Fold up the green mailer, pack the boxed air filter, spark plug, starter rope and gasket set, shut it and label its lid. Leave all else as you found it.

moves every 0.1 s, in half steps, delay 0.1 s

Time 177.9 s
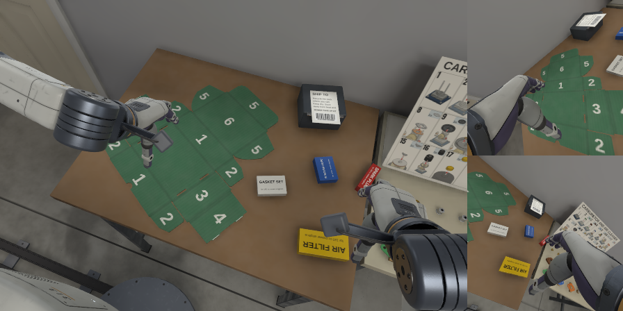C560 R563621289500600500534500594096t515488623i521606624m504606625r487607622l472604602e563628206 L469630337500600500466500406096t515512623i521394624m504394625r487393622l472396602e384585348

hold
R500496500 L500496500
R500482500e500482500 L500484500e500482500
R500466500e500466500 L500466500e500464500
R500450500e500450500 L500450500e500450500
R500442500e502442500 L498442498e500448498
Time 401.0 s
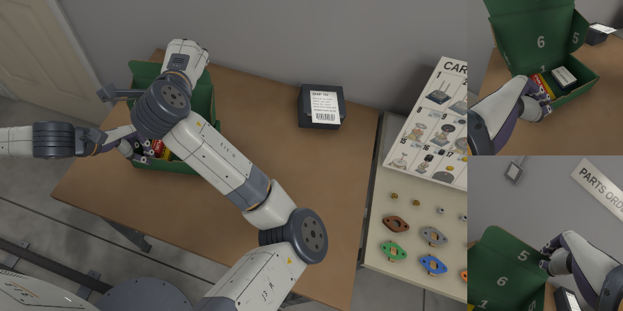C560 R482614372508581558512441580000t517540624i526552625m509552625r490541557l478541551e535633285 L453662344549584478471492405000t517462624i523450625m505451623r490457555l477459550e341639333

R496516474542500493500r500502499
R496520472542500495500e509552435
R496526472542500495500
R498532472542498493500
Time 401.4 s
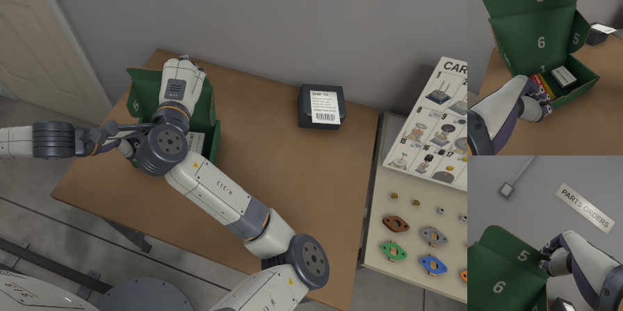C560 R482615367511562578509422562000t517540624i526553626m509553625r490543556l478542551e537643274 L453662344549584478471492405000t517462624i523450625m505451623r490457555l477459550e341639333

R498542474540500493500
R498548480540500495500
R499556486540500495500m496485491e481552431
R499562492540500493500e479544441
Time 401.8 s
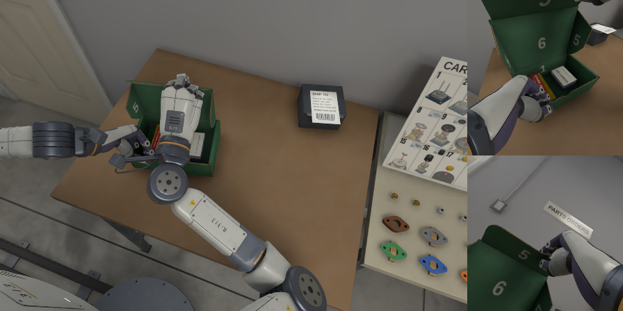C560 R481619361513538592506407537000t517541624i527553626m509553625r490543556l478542551e536653260 L453662344549584478471492405000t517462624i523450625m505451623r490457555l477459550e341639333

R500556498530500494500e483530459
R500538504
hold
R503512510498500500500
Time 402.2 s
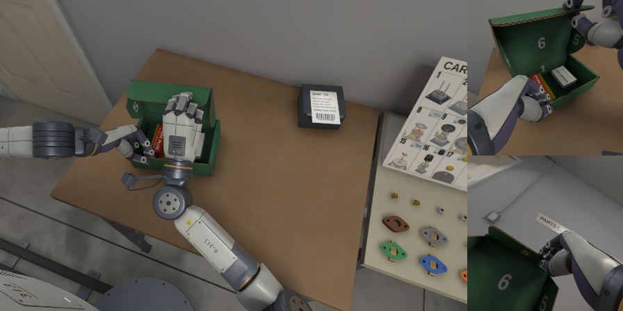C560 R480625359513517598502401517000t516540624i526552625m504552624r490543556l478542551e533659252 L453662344549584478471492405000t517462624i523450625m505451623r490457555l477459550e341639333

hold
Ri493484492
R503512508
hold
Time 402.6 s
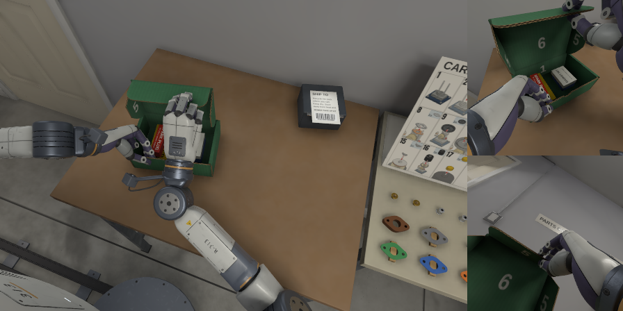C560 R480625359513516598502401516000t516540624i527551625m504552624r490543556l478542551e533659252 L453662344549584478471492405000t517462624i523450625m505451623r490457555l477459550e341639333

Rm501488493
Rt502530486
R503514508t501515494i495493497m502494497
R502518506t501500500i500501500m502499500
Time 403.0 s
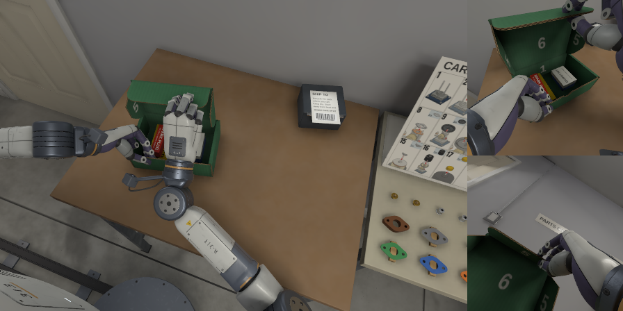C560 R480626359513516598502401516000t516539624i527550625m502551624r490543556l478542551e533659252 L453662344549584478471492405000t517462624i523450625m505451623r490457555l477459550e341639333

R502524504t500498500i501502500m501502500
R500528504t500496500i502504500m499504500
R500530506t499489500i502511500m500512500r500498502l500499502
R503530508494502500500t499487500i498518500m500516500r500499504l500499503
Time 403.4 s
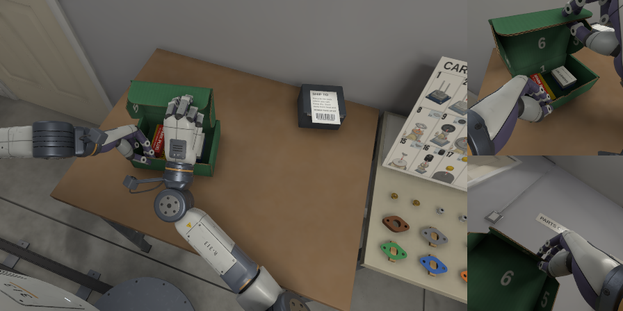C560 R480628359513517598502401516003t516537625i528555625m503555625r490543556l478542551e532660251 L453662344549584478471492405000t517462624i523450625m505451623r490457555l477459550e341639333

R503528508492500503500t499491500i495517499m503516500r500498507l501498506
R502528506488500503500i494511498m503512499l500499504
R505530508486500503500i495504498m504506499r500500504l500500502
R505530512484502501500i496499499m503500499r500500502l500500502
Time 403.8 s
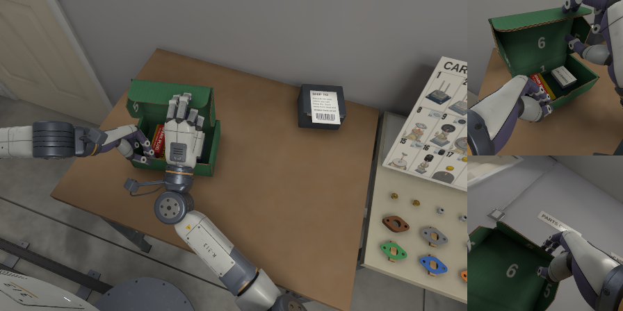C560 R480632359513520597503402520036t515525625i525576625m505576625r490541562l478540556e532660249 L453662344549584478471492405000t517462624i523450625m505451623r490457555l477459550e341639333

R507532517482502501500i497495500m502496500r500500502
R506532522478502504500i497492500m501494500
R508530527476500504500i498491500m500492500r500500502l501500501
R509526533476500504500i499491500m499491500r500499501l501500501
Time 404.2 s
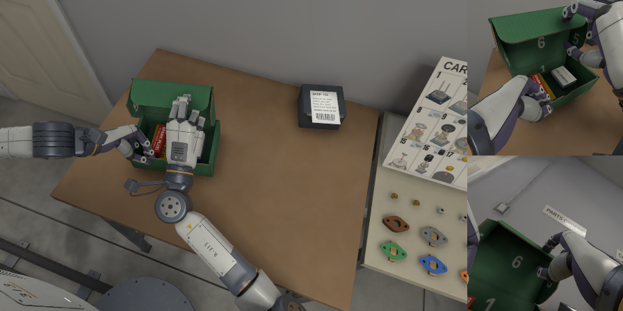C560 R480637361513531594504405531037t515525625i521575624m508578625r490541565l478540558e532660250 L453662344549584478471492405000t517462624i523450625m505451623r490457555l477459550e341639333

R509522537478500504500i500492500m499490500
R509516535482502503500m499491500l500499501
R505504516484502503500i501496501
R503488484484502503500i502501501m499494499e517486507
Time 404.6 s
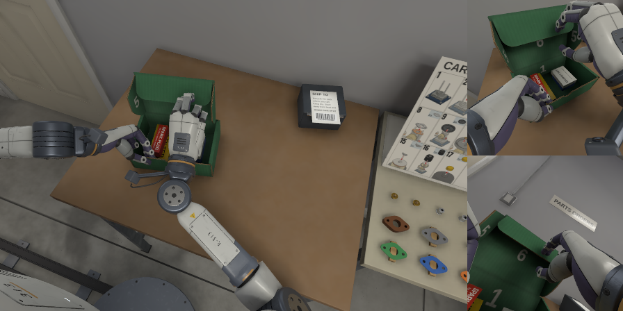C560 R481639366512542590506409542029t515525625i520567624m507570626r490540566l479539559e532659254 L453662344549584478471492405000t517462624i523450625m505451623r490457555l477459550e341639333

R499468466480502504500i503502501m499496499e525476510
R500452470470502504500i502503500m499498499
R501446484462500505500
R502448494458500505500i501501500m499501500
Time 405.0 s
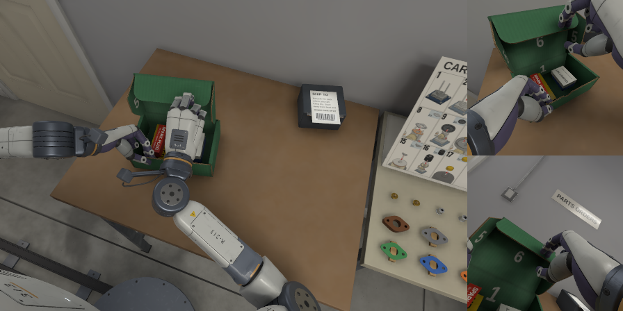C560 R480633360512555582508417555027t515525625i523569625m506566624r490540566l478539559e536653259 L453662344549584478471492405000t517462624i523450625m505451623r490457555l477459550e341639333

R500450500458500505500m500502501
R500450506458500505500m500503501
R500452506456500507500
R500452504456500507500e491436583
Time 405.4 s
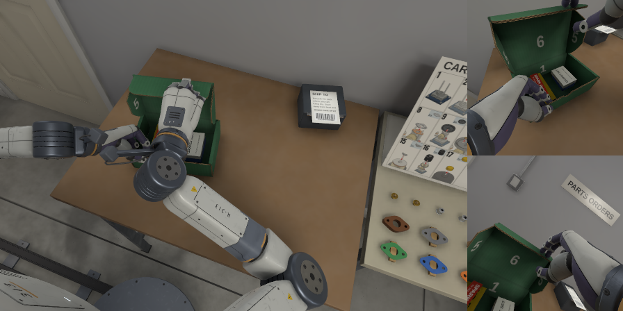C560 R480625358510573567510432573029t515525625i524569626m506568625r490540566l478539559e536646270 L453662344549584478471492405000t517462624i523450625m505451623r490457555l477459550e341639333

R487456511460498505500
R466464527468498505500
R449474540474500504500
R445478546478502504500
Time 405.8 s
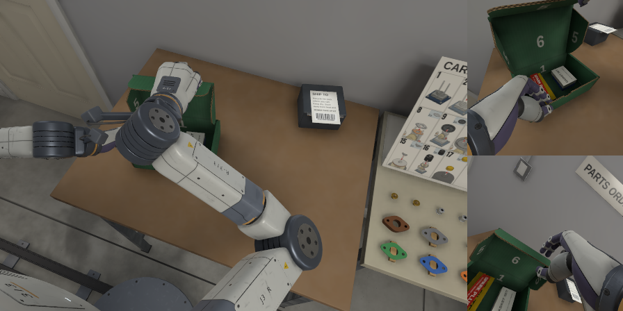C560 R477616359506588546512453588029t515525625i524569626m506569625r490540566l478539559e532635286 L453662344549584478471492405000t517462624i523450625m505451623r490457555l477459550e341639333

R460486555478500504500
R481498566478500504500e475448542
R501506558484500503500e500454522
R505506534492500501500e507468509
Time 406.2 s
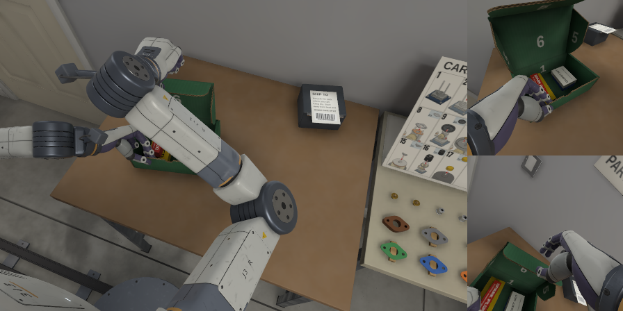C560 R469613370504595531513469594029t515525625i524569626m506569625r490540566l478539559e522624299 L453662344549584478471492405000t517462624i523450625m505451623r490457555l477459550e341639333

R505504512
hold
hold
hold
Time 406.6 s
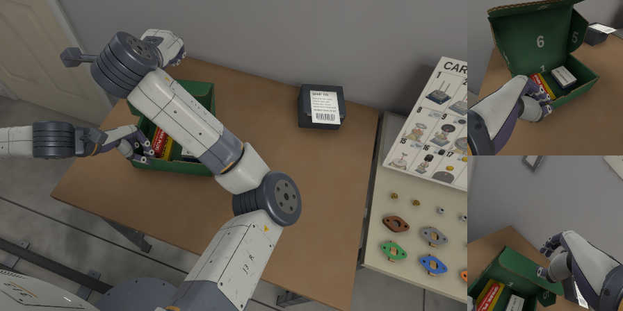C560 R470614372504596529513471595029t515525625i524569626m506569625r490540566l478539559e523623300 L453662344549584478471492405000t517462624i523450625m505451623r490457555l477459550e341639333

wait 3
R500514500502500500500
R498526496500498502500
R498532500488498503500
R501528508472498504500e499480510
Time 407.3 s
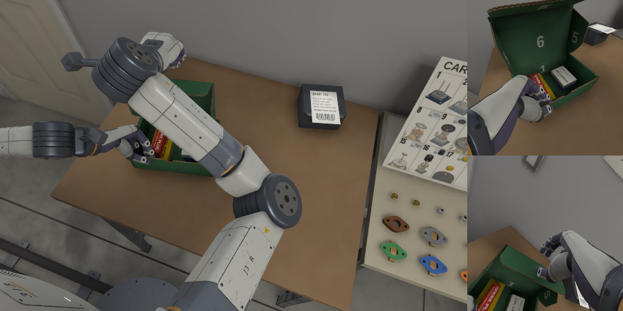C560 R469616372504595530513470595029t515525625i524569626m506569625r490540566l478539559e523625299 L453662344549584478471492405000t517462624i523450625m505451623r490457555l477459550e341639333

R503524514460500505500e498456520
R503524514456500505500e498446522
R503524514456500505500t500499500e494448521
R503526514458500505500e491452519
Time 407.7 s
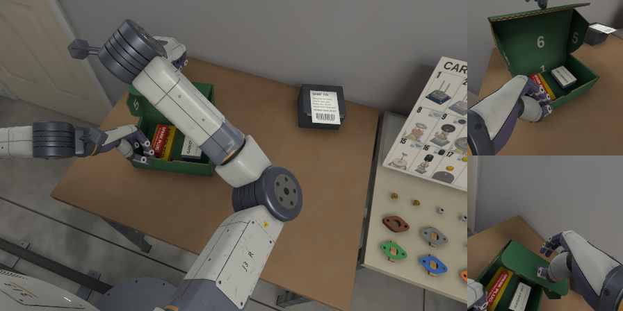C560 R469621372500600504513496599029t515525625i524569626m506569625r490540566l478539559e522616303 L453662344549584478471492405000t517462624i523450625m505451623r490457555l477459550e341639333

R503526516460500505500e491452517
R503528514460500505500e487454517
R503526514458500505500e477456520
R503526514460500505500e475458518
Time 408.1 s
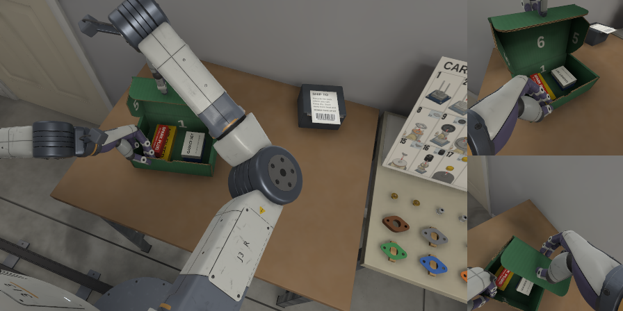C560 R469625373498598480512520597031t515523625i524569626m506569625r490540566l478539559e520609305 L453662344549584478471492405000t517462624i523450625m505451623r490457555l477459550e341639333

R503520510472500504500t500502499e485466511
R502514506486500503500e496478504
R502510502494500502500e502492500
R502510500496500500500t500503500e504490500
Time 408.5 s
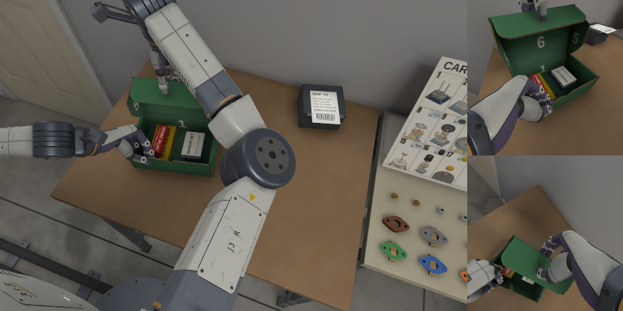C560 R469628373495592461511539591032t515523624i524569626m506569625r490540566l478539559e517602308 L453662344549584478471492405000t517462624i523450625m505451623r490457555l477459550e341639333

R502508502
Ri499498500m500498500
Rt501507499i499496499m500496499r500501498l501501498
Rm500497499r500500497
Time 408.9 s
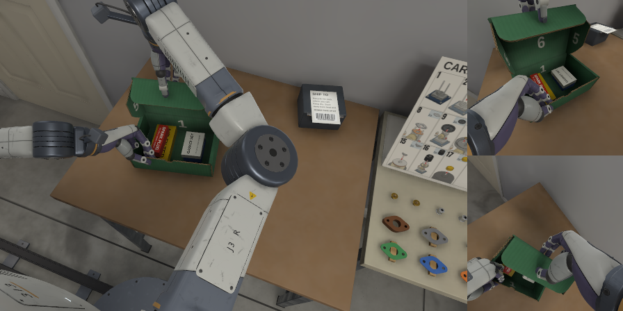C560 R469629373495591460511541591031t515523624i524569626m506569625r490540566l478539559e517600308 L453662344549584478471492405000t517462624i523450625m505451623r490457555l477459550e341639333

Rt500506499r500500497l501500497
Rt500504499i500498500r500500497l500500498
Rt500503499i500499500m500499500r500501498
Rt500502500 L504520496t501483494i498507497m500506497
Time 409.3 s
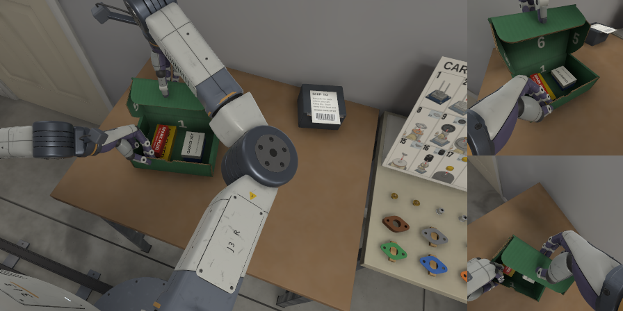C560 R469629373495591460511541591029t515524624i523568625m506568625r490540562l479539556e517601308 L453662344549584478471492405000t517462624i523450625m505451623r490457555l477459550e341639333

Rr500500501l500500501 L504510496t501500500i500501500m500501500
Rt500502500 L504504496t500502500i500498500m500498500
Rt500502500m500501500r500500502 L504502496t500504500i500496500m500496500
Rm500501500l501500501 L504484496t499507499i501489499m500490500r500501502l500501502
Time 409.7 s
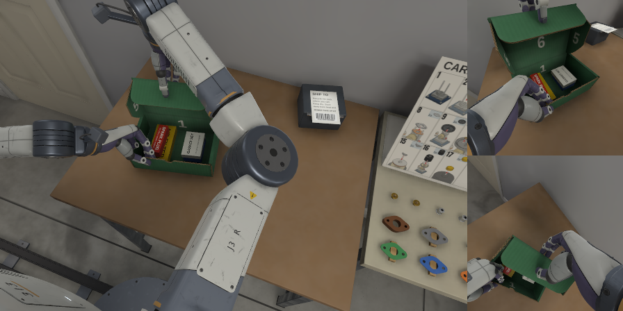C560 R469629373495591460511541591030t515522625i523567625m506567625r490540562l478540557e517601308 L453662344549584477471491405000t517464625i523448626m505450624r490457555l477459550e341639333

L504454498t498506499i500489499m500488501r500503507l502503504
Rr500500501l500500501 L480442500t498502500i500493500m501491502r500502505l501501505
L438458501r500501506l501500503e435454489
R499504492508500499500r500500501 L404478504504500506500i501500501r500501505l500499504e401444470
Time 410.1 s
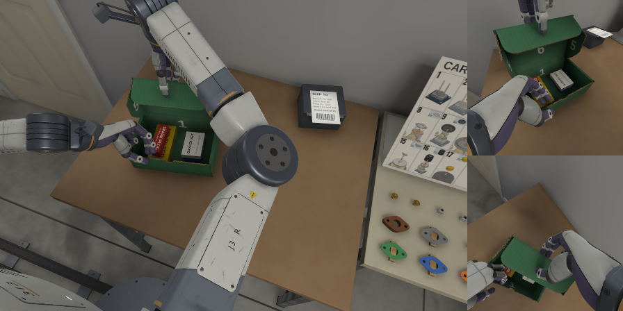C560 R469629373495591460511541591030t515522625i523567625m506568625r490541564l479539558e517601308 L453655343550583476470490405017t516470624i523437625m506438624r490459560l478461554e341636335

R496504474522500496500t499502499e544510476 L396484510511500513500e405438467
R495508458534500495500e561518465 L409482515518502521500r500500502l501500502
R496512450540500495500 L427482520522502526500r500500501l501500501
R496516450540500497500m500499500 L442482527524502530500l501500501
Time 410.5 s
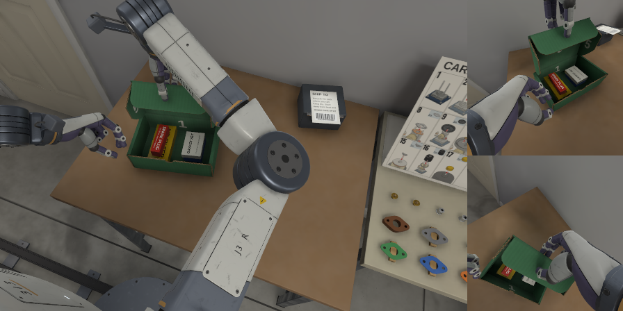C560 R469629369497596474512526596030t515523624i523567625m506568625r490541565l478539558e527603303 L433651345542589483471495404017t515469624i524437626m506437625r490460565l478460558e322623329

R494520454540500501500t500504500i500498500m500498500r500500499 L452484530524502530500
R495522458539496505500t500506499i500497499m500497499r500500497l501500498 L462484531524500530500l500501501
R497524458537494509500 L468484533524500530500
R497526460537492511500t501503500i500499500r500500497l501500498 L474484532524502530500
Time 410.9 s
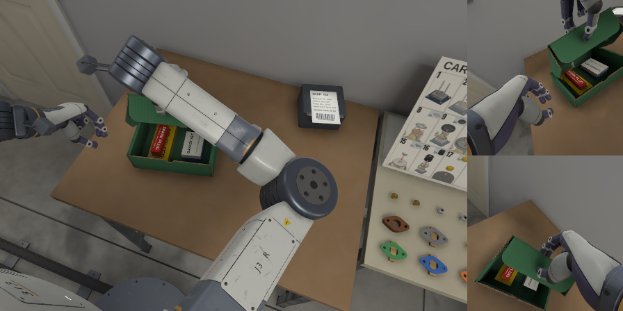C560 R468632361496600500511500599027t515524624i524567625m506567625r490541563l479540557e537611294 L423648351523597498470505405017t515469624i524437626m506437625r490460566l479461559e323619330

R497528462537490513500t500502500m500499500l500501498 L475484534524502530500
R495530464537488513500t500501500l500500499 L480486528522500524500
R497532464537486511500i500499500m500500501r500500501l500500501 L489494515
R497534468537486511500t500501500
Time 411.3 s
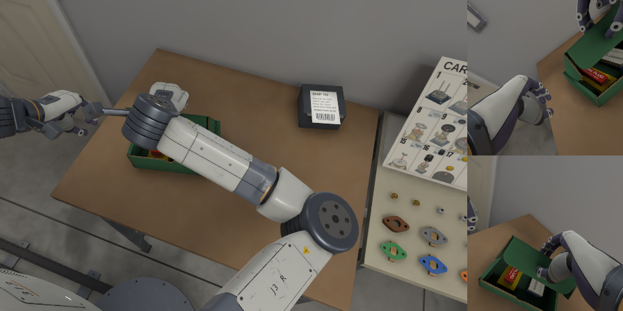C560 R467636356488597521507479598028t515524624i524567625m506567625r490541561l479540555e543618285 L418645357506599512468513406017t515469624i524437626m506437625r490460566l478461560e325618333

R496536470537484511500r500500502l500500502e534550419
R496538472537486509500t499500500i500499500
R496540474537486507500r500500502
R496534480528488504500l500500501
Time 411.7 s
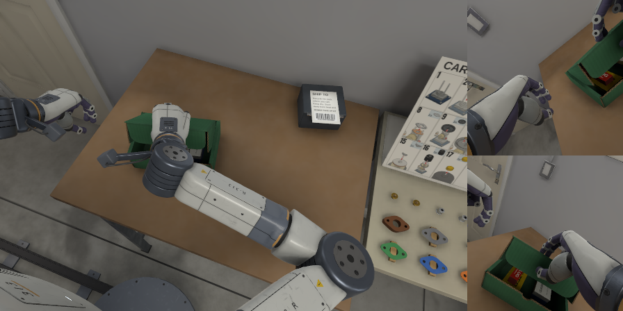C560 R466642350478587545499454589029t515523624i524567626m506568626r490541563l479540557e550630266 L417645358505599513468514406017t515469624i524437626m506437625r490460566l478461560e325618333

R497522488t500501500
R498508496506498500500m500500499
hold
Rr500500501
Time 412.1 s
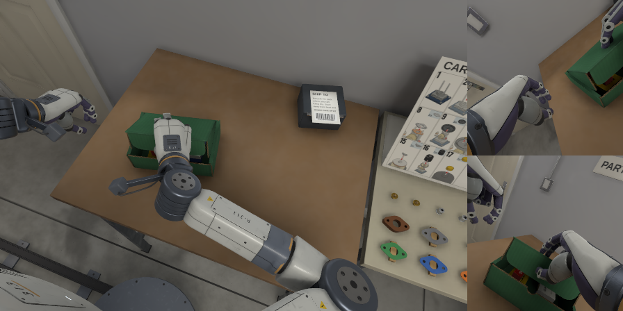C560 R466645348475581553496445583030t515523624i524568626m506568625r490541564l478540558e551633262 L417645358505599513468514406017t515469624i524437626m506437625r490460566l478461560e325618333

R500504502502500500500i500500499
R500512500510500499500l501499501
R500524498520500498500i500499500
R499532492528500498500t500504500i500497500m500498500
